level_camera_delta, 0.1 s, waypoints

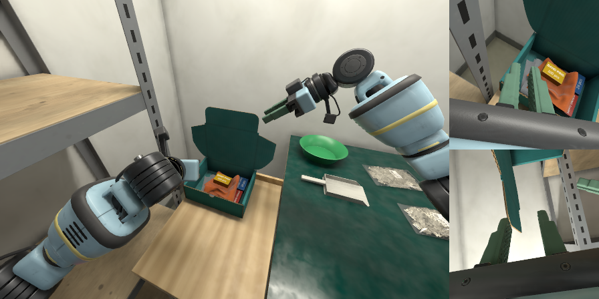R 129 202 448, -73 64 26, -32 2 -95, 35. L -116 322 364, 2 58 82, 100 0 -2, 12. Base. Head -8 36. Camera 525, 0 59 81, 100 0 0

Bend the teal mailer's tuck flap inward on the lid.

R501502518501504505497 L506486524503493499497 B500500500 E503501
